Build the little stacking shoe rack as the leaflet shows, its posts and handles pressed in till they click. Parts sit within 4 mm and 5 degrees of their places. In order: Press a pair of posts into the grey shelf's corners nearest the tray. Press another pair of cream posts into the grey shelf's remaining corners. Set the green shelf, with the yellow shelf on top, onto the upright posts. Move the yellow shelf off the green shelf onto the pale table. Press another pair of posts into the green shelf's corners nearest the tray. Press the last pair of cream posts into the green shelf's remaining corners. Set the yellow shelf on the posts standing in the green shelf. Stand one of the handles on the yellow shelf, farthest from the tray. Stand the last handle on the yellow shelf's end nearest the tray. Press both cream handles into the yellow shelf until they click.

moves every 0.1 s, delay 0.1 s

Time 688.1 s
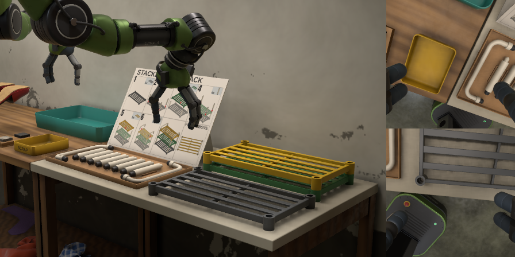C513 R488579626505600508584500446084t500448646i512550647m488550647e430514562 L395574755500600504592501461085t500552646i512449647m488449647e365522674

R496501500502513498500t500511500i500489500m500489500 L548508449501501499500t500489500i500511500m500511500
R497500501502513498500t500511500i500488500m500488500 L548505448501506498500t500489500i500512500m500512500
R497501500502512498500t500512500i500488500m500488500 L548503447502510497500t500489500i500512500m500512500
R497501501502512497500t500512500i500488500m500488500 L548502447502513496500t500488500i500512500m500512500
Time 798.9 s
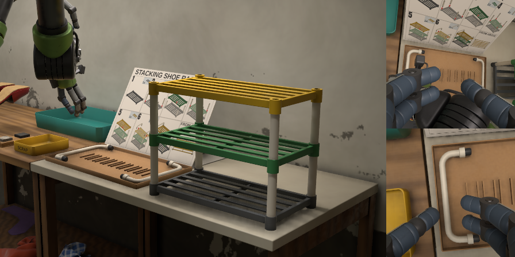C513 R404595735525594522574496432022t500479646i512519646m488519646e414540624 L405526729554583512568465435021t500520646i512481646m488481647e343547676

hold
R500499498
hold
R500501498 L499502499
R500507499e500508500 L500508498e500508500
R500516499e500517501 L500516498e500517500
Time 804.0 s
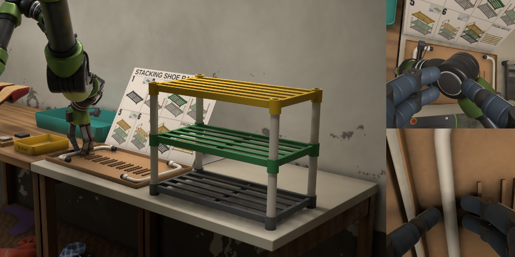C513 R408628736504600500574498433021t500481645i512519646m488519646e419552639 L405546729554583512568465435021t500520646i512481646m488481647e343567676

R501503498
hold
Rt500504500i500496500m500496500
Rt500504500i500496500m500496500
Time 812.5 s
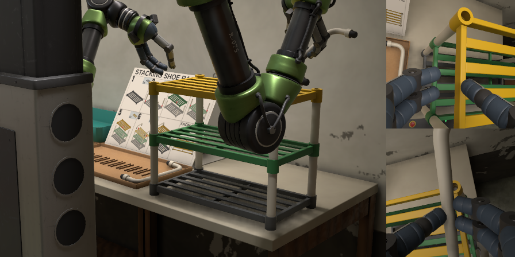C513 R567531602529582549569518430006t500487644i512511645m488511646e527562536 L480550662557581513568463436021t500520646i512481646m488481647e419568603

L482550517503498507500
L486556513505498511500
L489559509505499514500
L492560506506499515500
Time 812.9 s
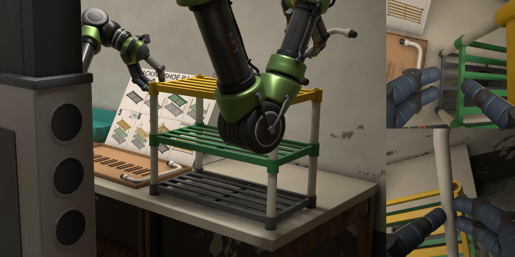C513 R567531603529582549569518430006t500487644i512511645m488511645e527562536 L474568669550584518572470437021t500520646i512481646m488481647e417569596

L495560504505500515500
L498561502505500514500
L500561502504501513500
L502559501504501512500
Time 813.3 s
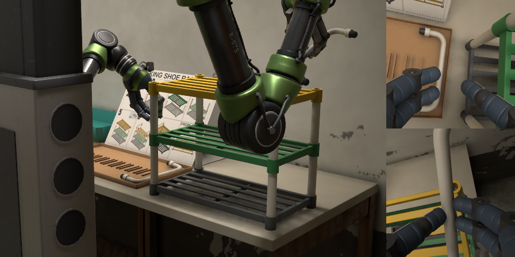C513 R567531602529582549569518430006t500487644i512511645m488511645e527562536 L472586671537590522575485436021t500520646i512481646m488481647e416569592

L503555500503501511500
L504547499503501510500
L504539499502501508500
L503529499502501506500
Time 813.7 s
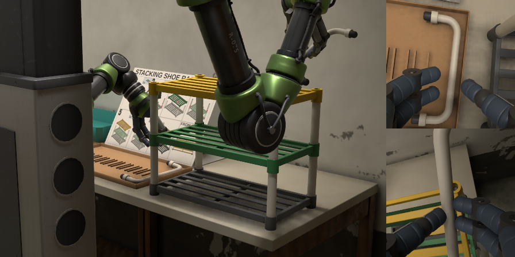C513 R567531602529582549569518430006t500487644i512511645m488511645e527562536 L473608672524594526576499435021t500520646i512481646m488481647e416569589

L502521499
L501512499501501502500
hold
hold
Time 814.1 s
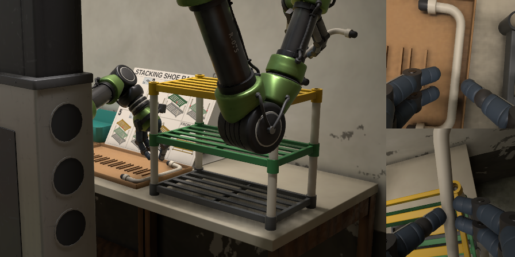C513 R567531602529582549569518430006t500487644i512511645m488511645e527562536 L474615672520594527575503434021t500520646i512481646m488481647e416569589

hold
L501501500498500502500
L502503502495499504500
L503505504492499507500
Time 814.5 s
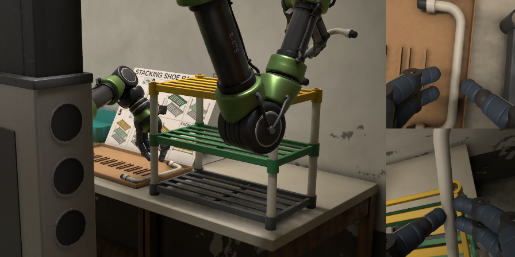C513 R567531602529582549569518430006t500487644i512511645m488511645e527562536 L474615672519595526575503434021t500520646i512481646m488481647e416569589

Rt500527485i500474485 L504507505489500509500
L505508505488500511500
L504509505488500511500
L504508504489500510500
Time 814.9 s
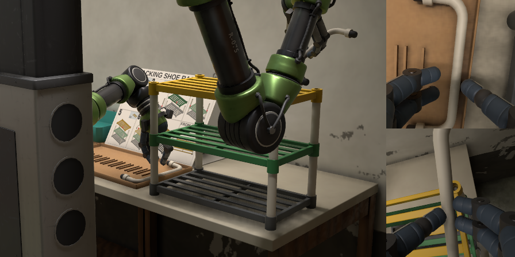C513 R567531603529582549569518430006t500487644i512510645m488511645e527562536 L475619674507599512575503434021t500520646i512481646m488481647e421568600

L503507503491500508500
L501509502
L500512500
L500513499
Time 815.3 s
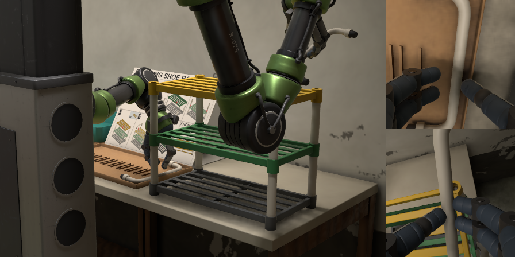C513 R567531603529582549569518430006t500487644i512510645m488511645e527562536 L476621674499600505574503433021t500520646i512481646m488481647e424567606

L500512499
L499509499
L499506500500500500500
L499504501
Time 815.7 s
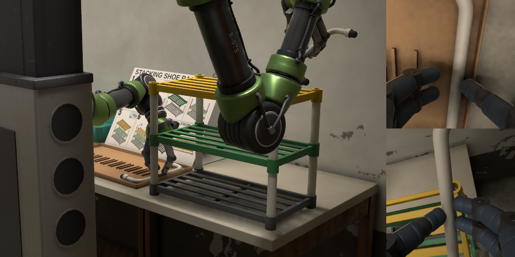C513 R567531602529582549569518430006t500487644i512510645m488511645e527562536 L476626674499600504574503433021t500520646i512481646m488481647e425567606

L498502501
L496501502t500501500
L494500503
L493500505t500501500
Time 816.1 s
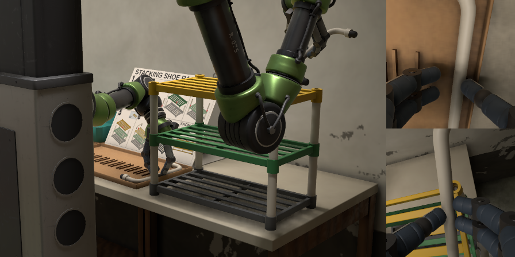C513 R567531602529582549569518430006t500487644i512510645m488511645e527562536 L475626675499600504574503433022t500520645i512481646m488481647e425567607

L493500505t500501500
L493500505
L495500504
L497500502
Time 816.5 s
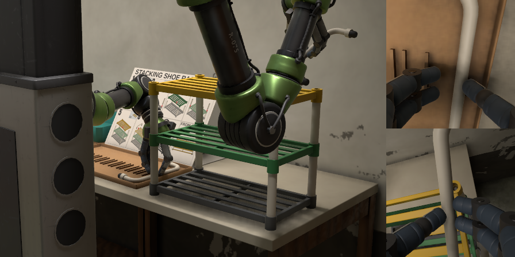C513 R567531602529582549569518430006t500487644i512510645m488511645e527562536 L473626677499600504574503433023t500521646i512481646m488481647e424566608

L500500499t500499500
L501502497
L502503497
L502504497t500499500
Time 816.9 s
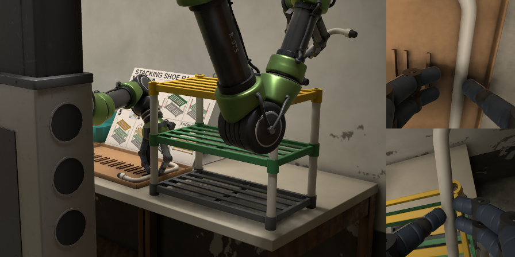C513 R567531602529582549569518430006t500487644i512510645m488511645e527562536 L473627677499600504574503433022t500520645i512481646m488481647e424566608

L501505498
L501505498
L500505499
hold
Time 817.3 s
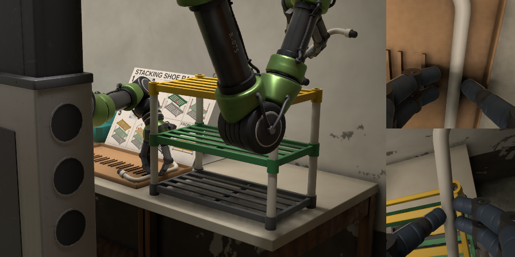C513 R567531602529582549569518430006t500487644i512510645m488511645e527562536 L474628676499600504574503433021t500520645i512481646m488481647e425566607

hold
hold
Lt500496500i500505500m500505500
hold
L499502500i500505500m500505500
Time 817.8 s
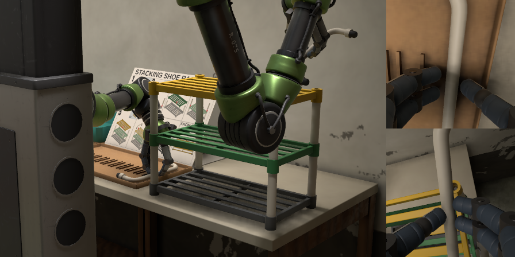C513 R567531602529582549569518430006t500487644i512510645m488511645e527562536 L474628676500600504574503433019t500519645i512483647m488483647e425566608

Lt500496500i500505500m500505500
Lt500496500i500505500m500505500
hold
Lt500495498i500504498m500504498
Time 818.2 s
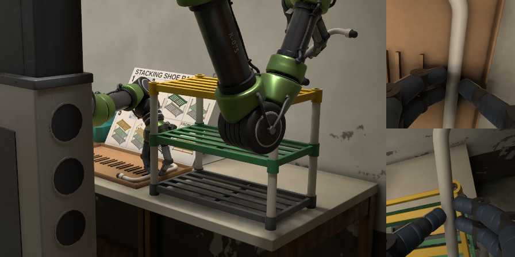C513 R567531602529582549569518430006t500487644i512510645m488511645e527562536 L474628676500600504574503433011t500516645i512488647m488488647e425566608

Lt500481491i500514493m500514493
Rt500527486m500473484 Lt500472484i500521489m500522489
Lt500470482i500523488m500524488
Lt500469481i500524487m500525486
L499501499
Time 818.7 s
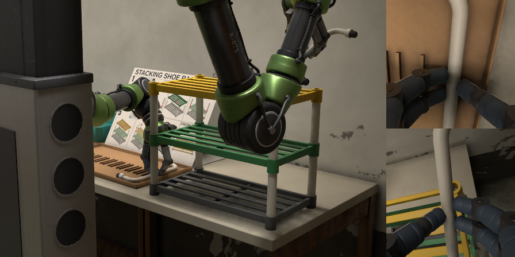C513 R567531602529582549569518430006t500487644i512510645m488510645e527562536 L474628676499600504574503433007t500514644i512490646m488490646e425566608

Lt500470482
hold
L499499499
R499499499501499502500 L499494499
R499499498502498504500 L499486499
R499500497503498506500 L500476500499500499500
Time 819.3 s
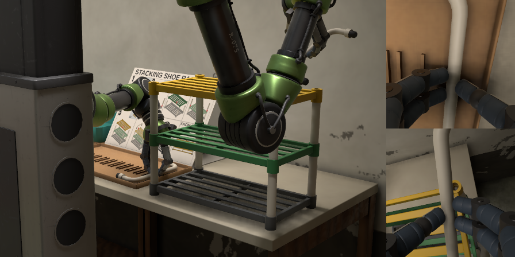C513 R567531603527582550570519431006t500487644i512510645m488510645e527562536 L474628676499600504574504433006t500513643i512490646m488490646e424566607

R499500497504497508500 L503467501497499497500
R499500496506495511500 L508459503495498494500
R499500496507494513500 L513457506492497490500
R499500496508493515500 L517459509488496486500
